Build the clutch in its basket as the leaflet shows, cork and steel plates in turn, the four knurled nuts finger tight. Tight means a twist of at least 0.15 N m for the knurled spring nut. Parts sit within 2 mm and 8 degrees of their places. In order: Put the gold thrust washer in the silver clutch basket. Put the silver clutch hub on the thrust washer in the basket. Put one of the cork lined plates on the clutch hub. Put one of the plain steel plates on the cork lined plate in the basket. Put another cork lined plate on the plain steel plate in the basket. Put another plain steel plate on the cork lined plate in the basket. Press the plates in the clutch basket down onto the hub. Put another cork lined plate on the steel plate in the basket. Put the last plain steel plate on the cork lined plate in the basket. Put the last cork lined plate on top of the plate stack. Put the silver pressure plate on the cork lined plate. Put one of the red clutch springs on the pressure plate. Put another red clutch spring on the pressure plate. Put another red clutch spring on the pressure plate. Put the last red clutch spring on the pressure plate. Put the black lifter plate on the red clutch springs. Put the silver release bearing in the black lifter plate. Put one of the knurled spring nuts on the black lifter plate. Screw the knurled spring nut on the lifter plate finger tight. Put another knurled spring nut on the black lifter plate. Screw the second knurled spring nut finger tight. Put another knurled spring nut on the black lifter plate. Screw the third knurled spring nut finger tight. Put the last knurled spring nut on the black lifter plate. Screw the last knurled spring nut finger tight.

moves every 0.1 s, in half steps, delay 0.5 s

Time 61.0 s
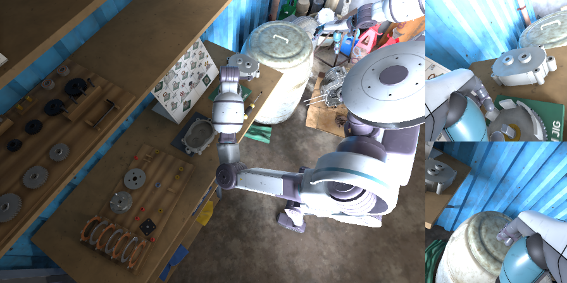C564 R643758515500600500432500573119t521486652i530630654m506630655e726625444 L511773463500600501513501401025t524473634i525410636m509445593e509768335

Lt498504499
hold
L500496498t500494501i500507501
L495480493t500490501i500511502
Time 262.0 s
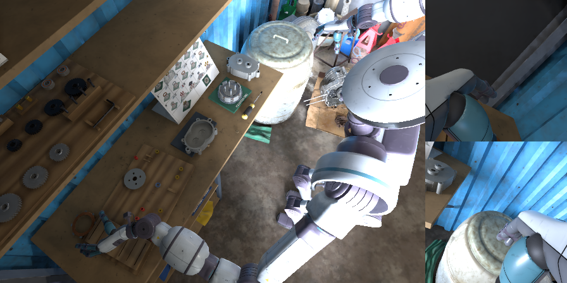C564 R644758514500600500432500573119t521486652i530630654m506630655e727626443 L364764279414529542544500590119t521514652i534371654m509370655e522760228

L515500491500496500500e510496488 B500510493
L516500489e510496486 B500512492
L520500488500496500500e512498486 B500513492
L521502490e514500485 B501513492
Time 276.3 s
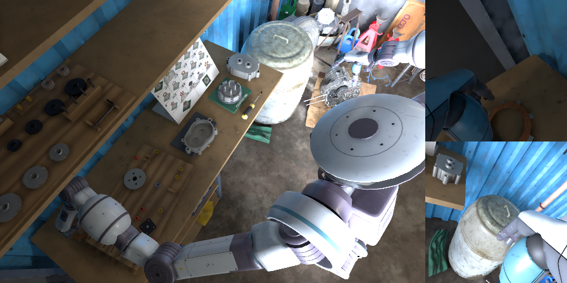C564 R656758463500600500453500588119t521486652i530630654m506630655e718625373 L338780289499600500552500585084t521512653i524372654m507443610e446743246

L503502504500502498500t500490501i500507500
L503502504t500489501i500506499
L503500504500502498500t500489500i500505498
L505502503500504498500t500489500i500506499
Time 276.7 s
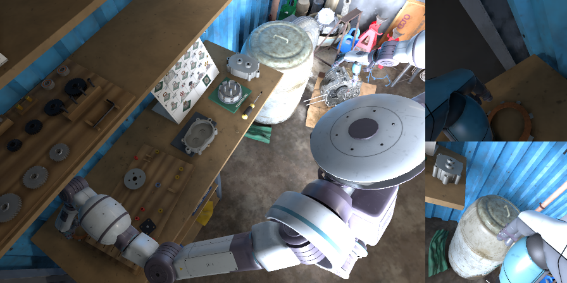C564 R656758463500600500453500588119t521486652i530630654m506630655e718625373 L338780289499600500552501585083t521513652i522373654m509446594e446743246

L505502505t500489500i500507500
L505502505500504498500t500491498i500509496
L505502507500504498500t500490491i500511490
L507502505500504498500t502489484i502510485
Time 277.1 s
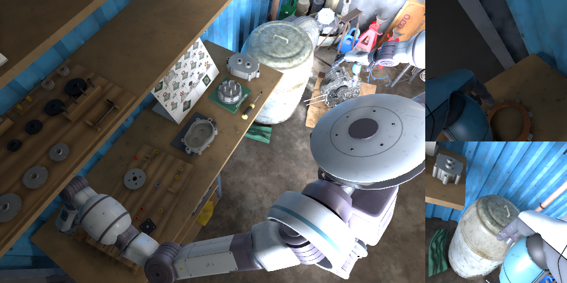C564 R656758463500600500453500588119t521486652i530630654m506630655e718625373 L338781289500600500553500585069t522505653i522384656m508446593e446743246

L507502507500504498500t502490482i502509484
L507502507500504498500t502493488i503509490
L508504509500506498500t501493495i502509496
L508504509499506496500i500503499
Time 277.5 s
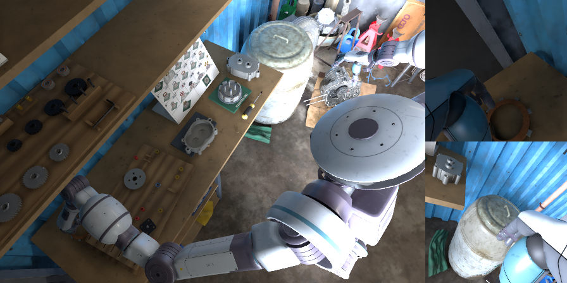C564 R656758463500600500453500588119t521486652i530630654m506630655e718625373 L339781290501600499554500584052t522491653i522392655m508446593e447743246

L508504509499506496500t500498500i500504500
L510504508499506496500i500503500
L510504508498506498500t500499500
L508504509500506498500t500496500
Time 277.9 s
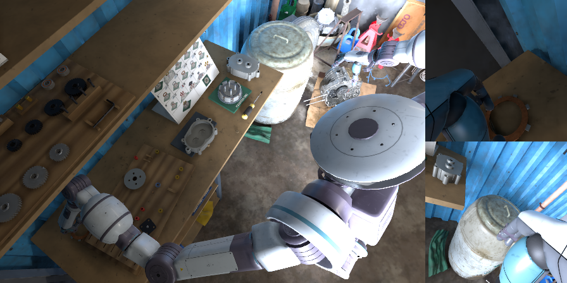C564 R656758463500600500453500588119t521486652i530630654m506630655e718625373 L341781292502600499557500582029t524477635i524408636m508446593e447744246

L508504509500506498500t500498499i500502499m500500499
L508502509499504496500i500500499
L507502507499504496500t500498500i500499500
L507502507500504498500t500497499i500503499m500500499
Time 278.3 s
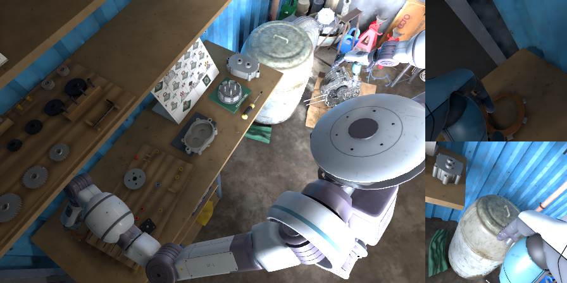C564 R656758463500600500453500588119t521486652i530630654m506630655e718625373 L343782294505600498561499579022t524473634i525414635m508446593e447744245

L507504505500504498500t500494498i501506498m500500496
L505502505500504498500t499500500i500500501m500500501
L505502505500504498500t500501501
L505502505500504498500
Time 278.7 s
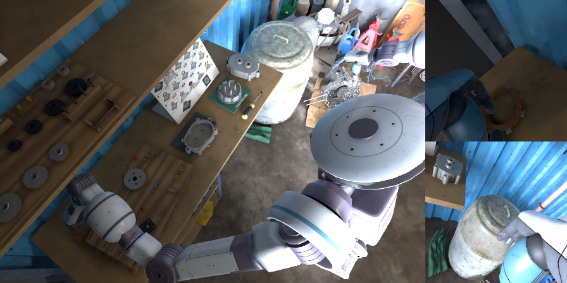C564 R656758463500600500453500588119t521486652i530630654m506630655e718625373 L345783295506600497564498577018t524470633i526417635m508446593e448745245

L505502505i500498500
L503500506500502500500
L503500504500502500500
L502500502500502498500
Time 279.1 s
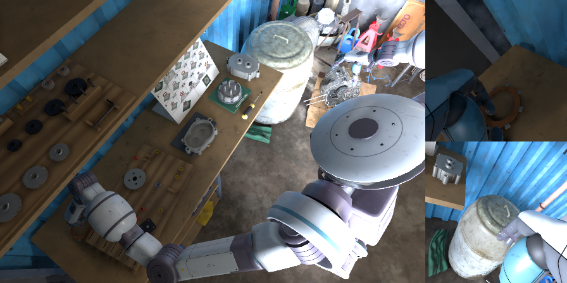C564 R656758463500600500453500588119t521486652i530630654m506630655e718625373 L346783296508600496566498575012t524466632i526420634m508446590e448745245

hold
hold
hold
L491514496500498500500
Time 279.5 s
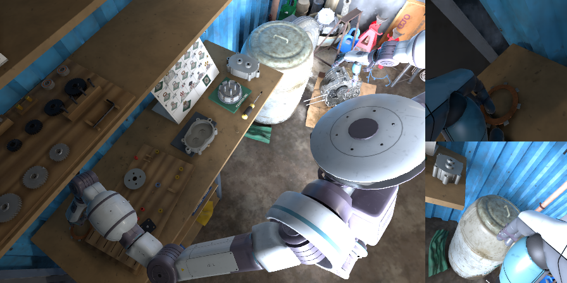C564 R656758463500600500453500588119t521486652i530630654m506630655e718625373 L347784297508600496568497574016t524468633i526416635m508446593e448746245

L484528489500496500500e499498504
L481534487500496500500
L484528491500496502500
L493524495
L500518498
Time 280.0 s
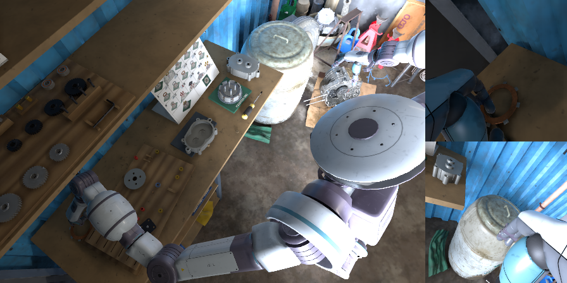C564 R656758463500600500453500588119t521486652i530630654m506630655e718625373 L347784298509600496568497573017t524468633i526416635m508446593e448745245

L502516498
L502516500
L500512500
hold
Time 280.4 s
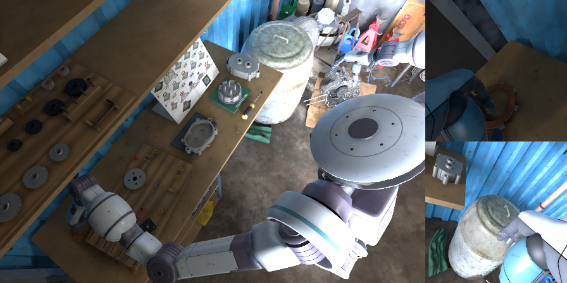C564 R656758463500600500453500588119t521486652i530630654m506630655e718625373 L344790296509599496566497575017t524468633i526416635m508446593e448746247

hold
hold
L502500500
L502502498
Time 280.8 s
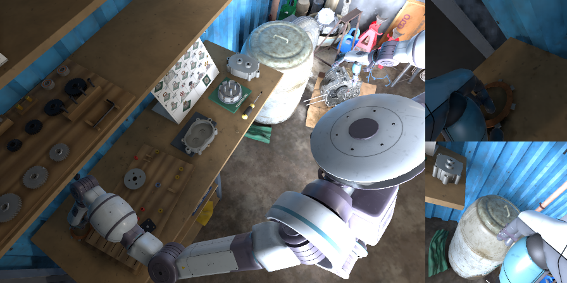C564 R656758463500600500453500588119t521486652i530630654m506630655e718625373 L344793295509600496566497575017t524468633i526416635m508446593e448747246

hold
hold
hold
Lt500497500i500503500
Lt499495500i500505500
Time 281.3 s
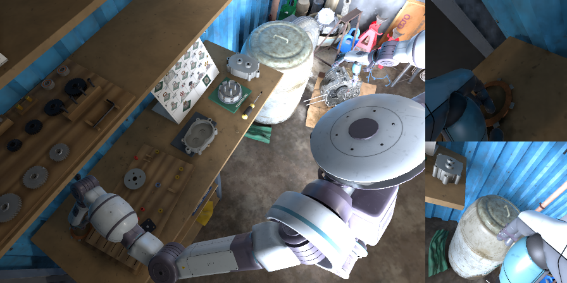C564 R656758463500600500453500588119t521486652i530630654m506630655e718625373 L344794295509600496566497575017t524468633i526416635m508446593e449747247

Lt500495500
Lt500497500i501505500
Li500505500
Lt500499500i501505500
Lt500498500i501505500
Lt500497500i501505500
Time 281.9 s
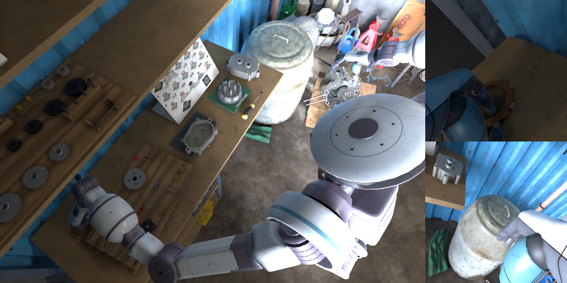C564 R656758463500600500453500588119t521486652i530630654m506630655e718625373 L344794295509600496566497575013t524466633i526418635m508446593e449747246

Lt500496500i500505500
Lt500500499i500501499
Lt501496497i501504497m500500497
Lt501493496i501507496m500501496
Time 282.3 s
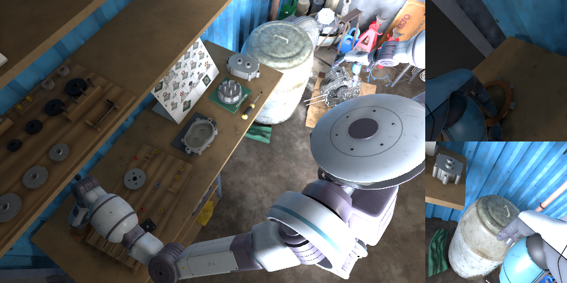C564 R656758463500600500453500588119t521486652i530630654m506630655e718625373 L344794295509600496566497575008t524463633i526423635m508446593e449747246

Lt501492496i501508496
Lt501491496i501509496m500500496
Lm500500496
Lm500500496
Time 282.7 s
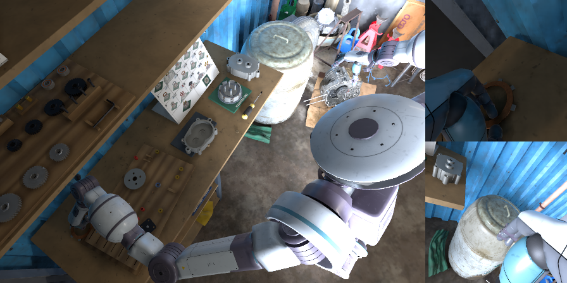C564 R656758463500600500453500588119t521486652i530630654m506630655e718625373 L344794295509600496566497575005t524462634i527427636m508446593e449747246

Lm500500496
hold
Lm501500496
L500498500
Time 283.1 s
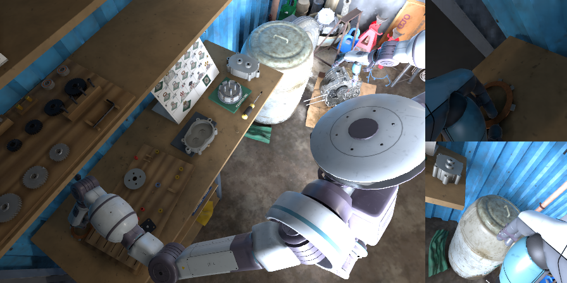C564 R656758463500600500453500588119t521486652i530630654m506630655e718625373 L344794295509600496566497575005t524462633i527427635m508447589e449747246

L500494500m500499497
L500490500
L500490500
L500492500m500498498
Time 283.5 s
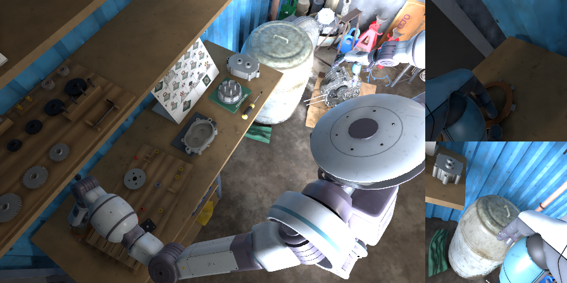C564 R656758463500600500453500588119t521486652i530630654m506630655e718625373 L344794295509600496566497575005t524462633i527427635m508446584e449747246

hold
hold
hold
L498492502
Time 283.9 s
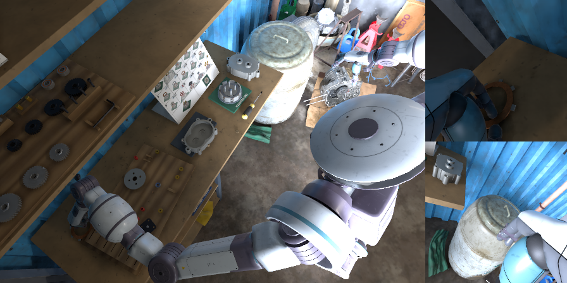C564 R656758463500600500453500588119t521486652i530630654m506630655e718625373 L344793295509600496566497575005t524462633i527427636m509446580e448747246

L498484502
L496476503
L496474501
L498476500500500502500
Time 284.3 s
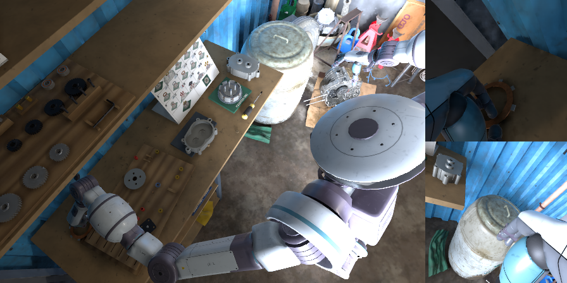C564 R656758463500600500453500588119t521486652i530630654m506630655e718625373 L344792295509600496566497575006t524462633i527427636m509444578e448747246

L502482500501500504500
L506486497501500506500
L506484497501500508500
L506480497501500508500
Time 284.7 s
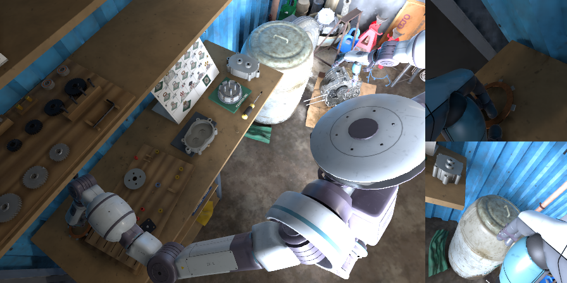C564 R656758463500600500453500588119t521486652i530630654m506630655e718625373 L343789295509600496566497575006t524462633i527427636m509444578e448746247

L508480497504500509500
L508482497504500509500
L506486497501500508500
L504488499501500504500
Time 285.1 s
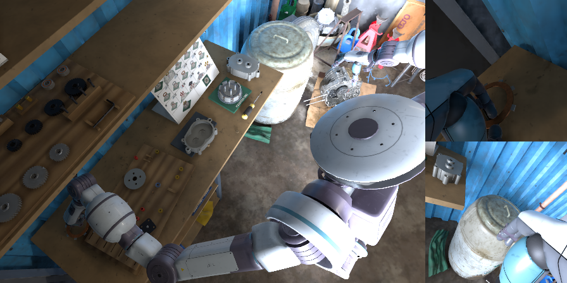C564 R656758463500600500453500588119t521486652i530630654m506630655e718626373 L344785295505600497566499575006t524462633i527427636m509444578e448745245

L502494500500500502500
L500496500500500502500
hold
hold
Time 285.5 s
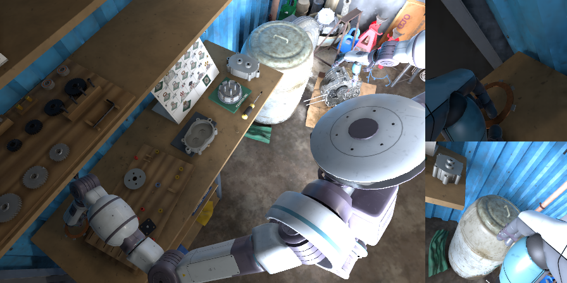C564 R656758463500600500453500588119t521486652i530630654m506630655e718625373 L345781295498600499566502575006t524462633i527427636m509444578e449746240

hold
B500497502
B500493505
B500487509
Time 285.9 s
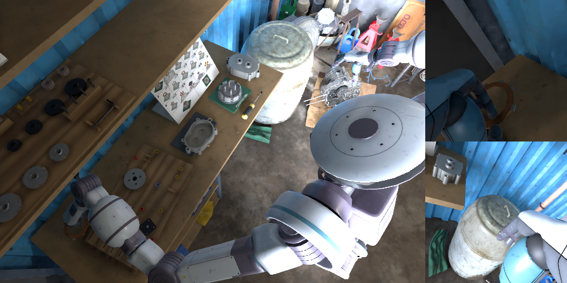C564 R656758463500600500453500588119t521486652i530630654m506630655e718625373 L345780294497600499566503575006t524462633i527427636m509444578e449746238

B499481513
B499476516
B500472519
B500469522
B500466524
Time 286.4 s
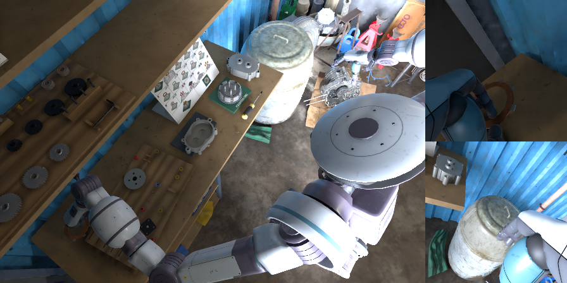C564 R656757464500600500452500588119t521486652i530630654m506630655e719626374 L346780293497600499565503576006t524462633i527427636m509444578e451746238

B500464525
B500462526
B499462527
B499462527
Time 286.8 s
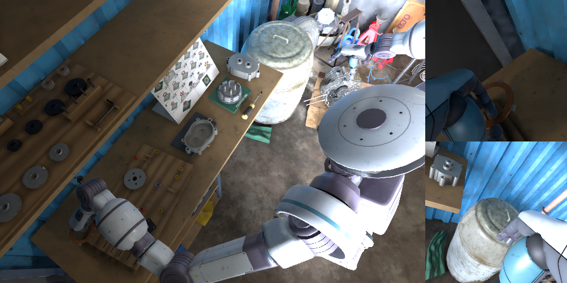C564 R655758475500600500448500585119t521486652i530630654m506630655e721626386 L354779288497600499562503579006t524462633i527427636m509444578e459746238

B500463526
B500465524
B500468522
B500471520
